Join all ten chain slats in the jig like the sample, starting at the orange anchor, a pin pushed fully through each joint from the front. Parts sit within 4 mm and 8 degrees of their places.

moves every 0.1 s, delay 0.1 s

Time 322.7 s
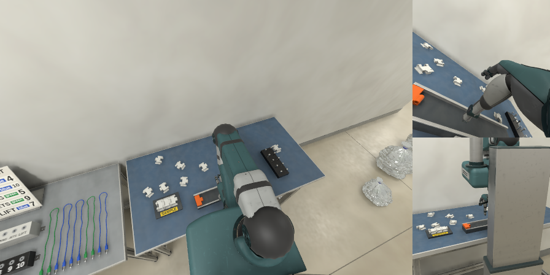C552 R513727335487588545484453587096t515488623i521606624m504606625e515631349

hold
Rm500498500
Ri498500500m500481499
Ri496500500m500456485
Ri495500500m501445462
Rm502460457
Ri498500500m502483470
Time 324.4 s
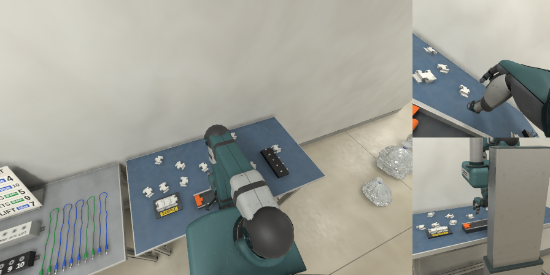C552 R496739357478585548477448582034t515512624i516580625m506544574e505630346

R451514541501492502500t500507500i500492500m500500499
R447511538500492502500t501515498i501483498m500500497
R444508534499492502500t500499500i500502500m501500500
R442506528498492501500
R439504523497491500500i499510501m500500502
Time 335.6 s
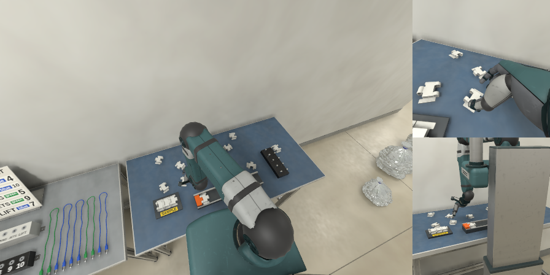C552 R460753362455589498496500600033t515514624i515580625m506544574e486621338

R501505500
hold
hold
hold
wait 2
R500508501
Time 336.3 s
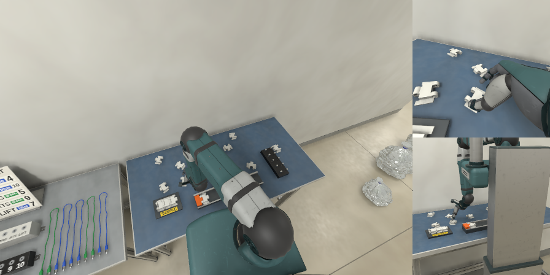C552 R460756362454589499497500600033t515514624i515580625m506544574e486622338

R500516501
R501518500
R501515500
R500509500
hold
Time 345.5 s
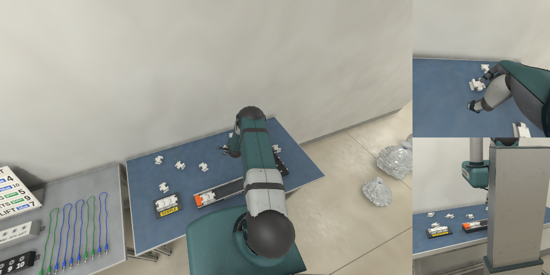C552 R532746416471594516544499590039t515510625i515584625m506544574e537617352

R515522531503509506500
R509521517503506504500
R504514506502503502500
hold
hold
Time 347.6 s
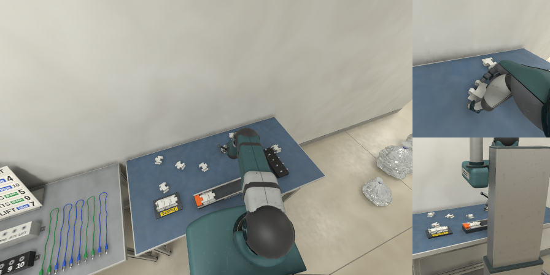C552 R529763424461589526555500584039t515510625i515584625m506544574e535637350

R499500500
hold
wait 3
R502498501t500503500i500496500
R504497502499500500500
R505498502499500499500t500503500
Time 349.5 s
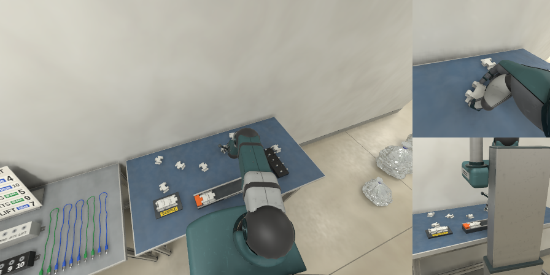C552 R531763425462589525555500584028t515517624i515577625m506544574e536638350

Rt499504500i500495500
Ri500501500
Rt500500501i501499500
Ri500498500m500500498
Rt500501500i500496500m500500497
R500501500t500503500
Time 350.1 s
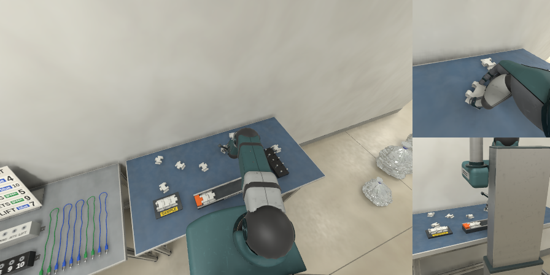C552 R531763425462589525555500584025t515519625i515574625m506544573e536638350

R500503500t500504499i500496499m500500498
hold
R500503499i500497500
hold
hold
R499501501496492493500t500507499i501493499m500500499
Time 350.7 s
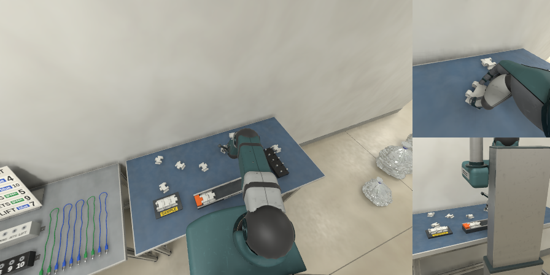C552 R531763426462589525555500584024t515520624i515574626m506544571e536638350

R498501502492484486500t500510498i501490498m500500497
R497500502492480483500t499508499i501491499
R497500502493478482500t498507499i501493499m500500497
R497500502494477482500i501492499m500500497
R496500501496476482500t499508499m500500497
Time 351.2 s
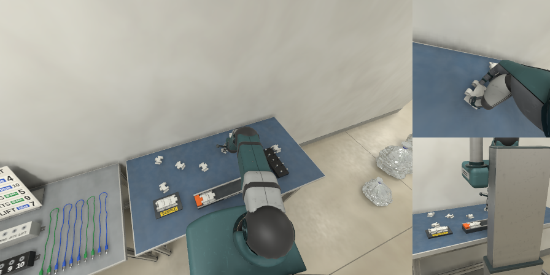C552 R531763426485599504522500598023t516520624i515573625m507544566e535636350

R496500500498475482500t499509498i501491498m500500497
R496501500500476483500i502490498m500501498
R496501500501476483500
R496501499502476483500t500509499m500501499
R497500498503481486500
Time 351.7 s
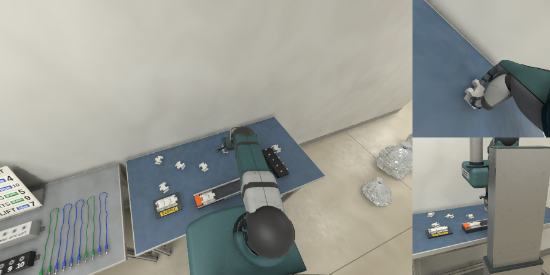C552 R530763426517599504477500597023t515520624i515573625m507545563e532636350

R498496498503486490500
R499484497502493495500
R499471493
R496462477
R493459459500500501500
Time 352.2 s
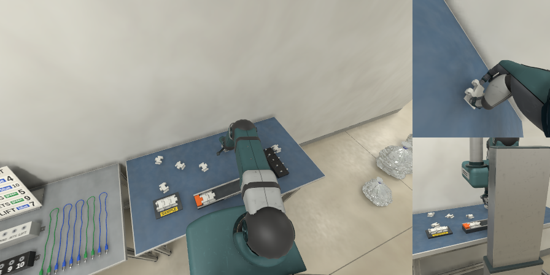C553 R529753421525596510465499594024t515520624i516573625m507545563e531622352

R491465444500500502500
R490476435500500502500
R489485431500499502500
R489491430500499502500t501510498
R489496429500499502500
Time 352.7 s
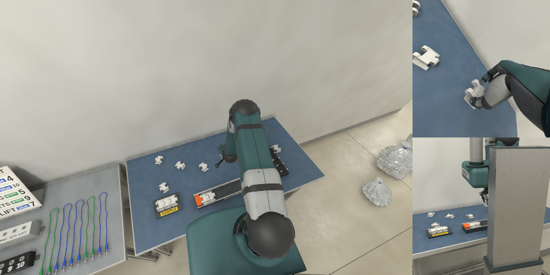C552 R524740388522597512464497593024t515520624i516573625m507545563e527601350

R488500429500498502500
R488504430500497502500
R488508431500496502500
R489512436500496502500
R491516443500496502500
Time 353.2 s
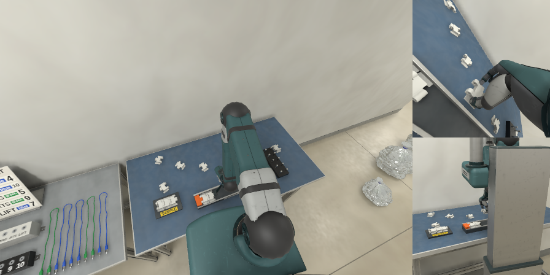C552 R518743352518597514458495591023t515520624i516573625m507545563e519609351

R493518458500497502500
R496518474t502510499i500491499
R498512489
hold
R499500499
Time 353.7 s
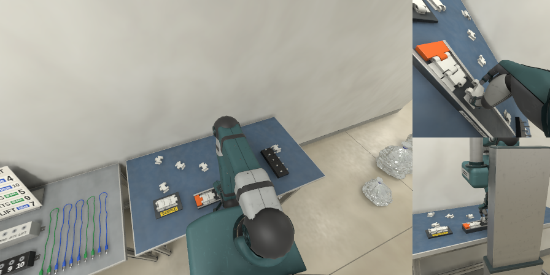C552 R516749339515598515456494589023t516521625i515573626m507545563e515622350

hold
R500500500500500500500
hold
hold
hold
R499507500500498499500
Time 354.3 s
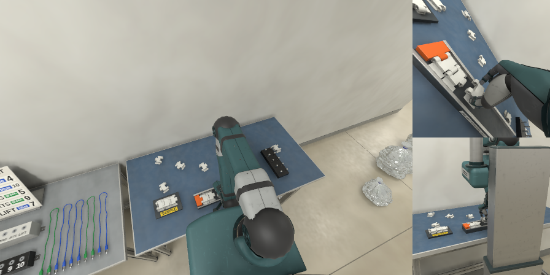C552 R516749339515598515456494589023t516521625i515573626m507545563e515622350

R498513501501497498500
R498512502501497498500
R499507503
R499505501500500500500
R500504501
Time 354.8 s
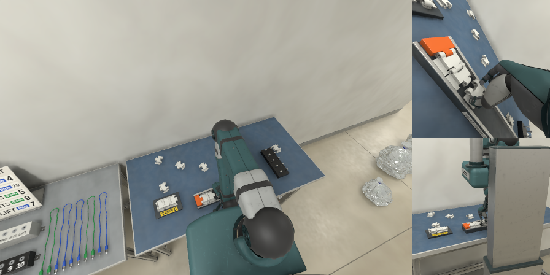C552 R515754340517597516453494588023t516520625i515573626m507545563e514626350

R499504501496500499500
R498503500493500499500
R495502499494500500500t500510498
R493501498497500501500
R492500497499500502500
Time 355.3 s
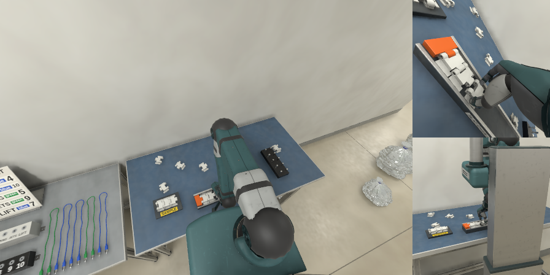C552 R513756340517598509452501588023t515520625i514573626m507545563e512624349

R492500497499500502500
R494500498499500502500
R496500499
hold
hold
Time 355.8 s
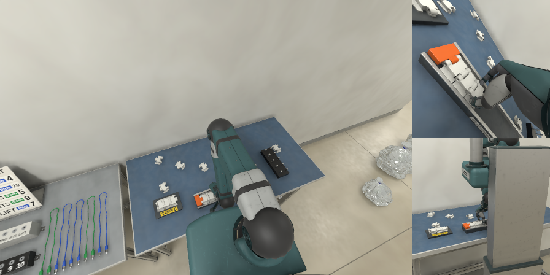C552 R511756339514599508453500588023t515520624i514573626m507545563e509624349

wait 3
Rt500505499i501495499
Rt500501500i500499500
Rt500498500i500502500
Rt500496500i500505500
Rt500493500i500509500m500499503
Rt500495500m500499507
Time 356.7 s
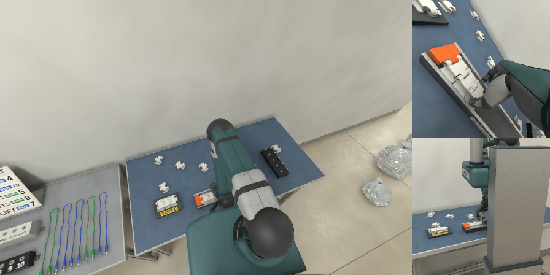C552 R511756339514599507453500588026t515518625i515573625m507545563e509624349

Rt500498500i501510500m500498507
Ri501510500m500500506
Ri501510500m500500505
Ri500511500
Ri500512500
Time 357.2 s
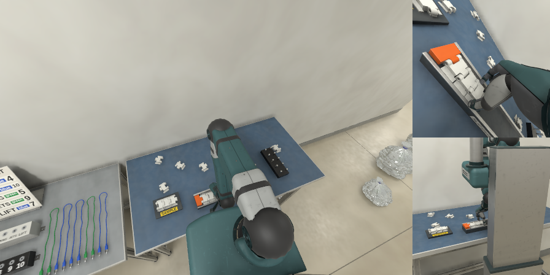C552 R511756338514599507453500588031t515513625i516576625m507543573e509624349

Ri500512500
Ri500513500
hold
R498495503i500514500
R498485503
R495476513501499500500i499514500
R489471530501497499500i499502500
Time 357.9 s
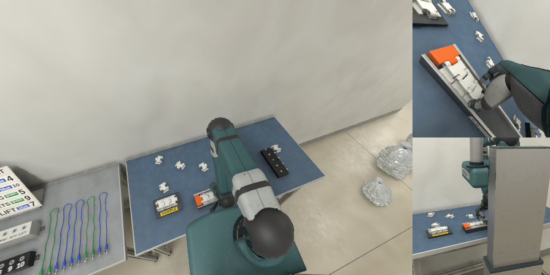C552 R511753339514599508453500588035t515513625i516585625m507543574e509621349

R482474546501496498500i500492500
R477483558500496498500i500490500
R474494563500496499500
R474502565501496499500
R475511561501497499500
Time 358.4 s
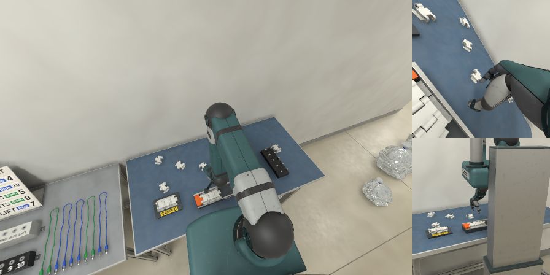C552 R500743367517598510446500584033t515513625i515580625m507543574e507603347

R479520552501497499500
R484525538
R491526521501498500500
R496520508501499500500
R499510502
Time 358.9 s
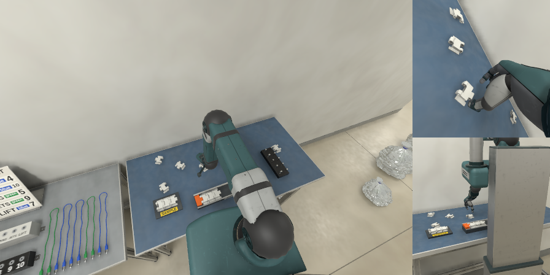C552 R492754387518598512443501582033t515514625i515580625m507543574e506615347

hold
hold
hold
hold
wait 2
R500508500
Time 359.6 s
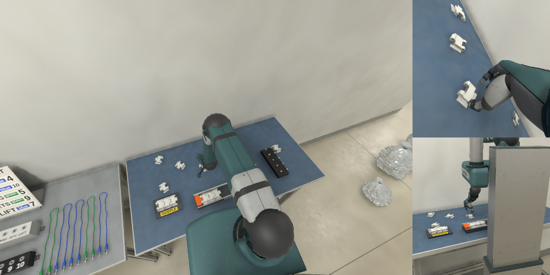C552 R491755388518598512443500582033t515514625i515580625m507543574e506616348

R499516500
R499519499
R500515500
R500509499
R500503499
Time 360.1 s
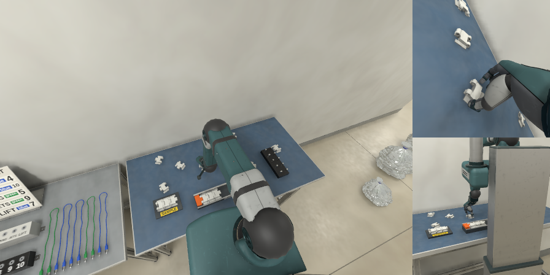C552 R491763388518598512443500582033t515513625i515580625m507543574e506623347

R500500500
hold
Rt500503500i500495500
hold
Rt500503500i500495500
Rt500504500i500495500
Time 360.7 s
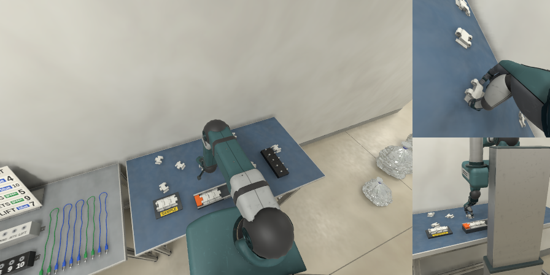C552 R491763388518598512443500582028t515516625i515575625m507543574e505623347

Rt500504500i500495500
Rt500504500i500495500
Rt500501500i500498500
Rt500502499i500498499m500500499
Rm500500498
R500502500t500504499i500496499m500500497
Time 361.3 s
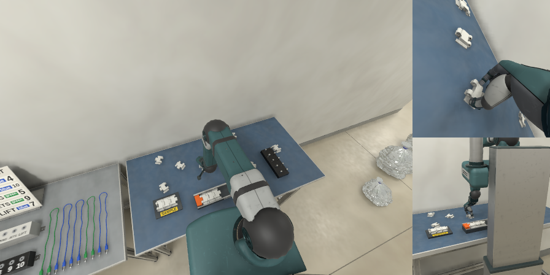C552 R491763388518598512443500582025t515518624i515572625m507544573e505623347

R500503500t500504500
hold
hold
R500495500t501507499i501493499m500500499
R501486499t501510499i502490499m500500497
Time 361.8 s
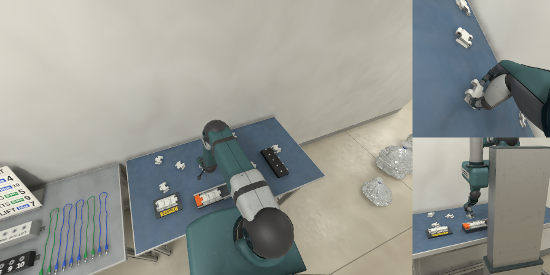C552 R491763388518598512443500582024t515519624i515572625m507543571e505624347

R504471495501500500500
R510459487501501500500m500500497
R520457474501503501500m500500497
R529464462501505501500m500500497
R536475453501507501500
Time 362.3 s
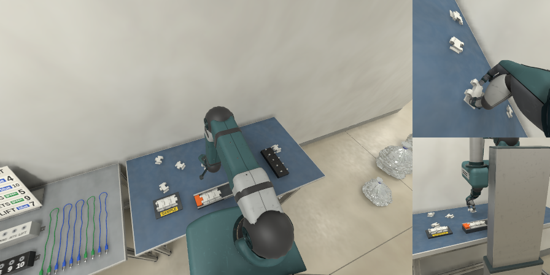C552 R499744378517598513446498584023t515519625i516571626m507544566e508604347

R540485449501508501500t501510498m500501498
R541496448501509501500
R541504448501509501500
R537511453501509501500
R532516460502509500500
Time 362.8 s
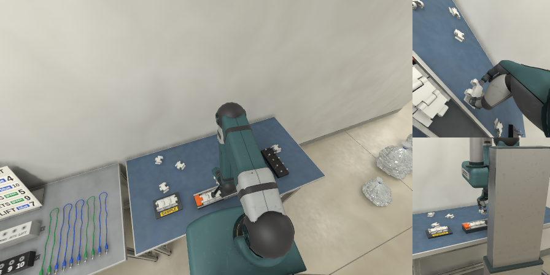C552 R518742351517598513460495592023t515520624i516572626m507545564e519609351

R523520472501507500500
R513519484501504500500
R506512493
hold
R501501500
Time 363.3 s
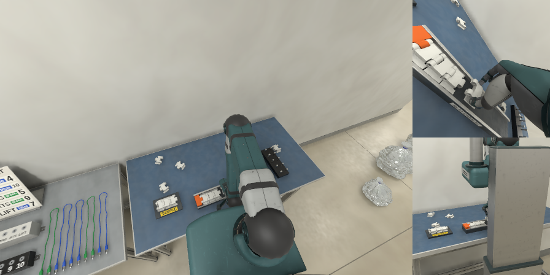C552 R525749343517598514466493594023t515520624i516572626m507545564e525621352

hold
hold
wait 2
R500507500
R499513501
R499512502
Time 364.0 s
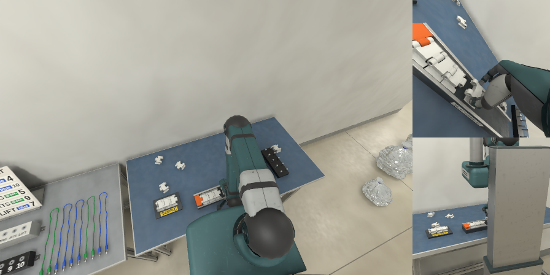C552 R525751343517598514466493594023t515520624i516572626m507545564e525622352

R499507503
R499504501
R499504500
R499504500496500500500
R498503500493500500500
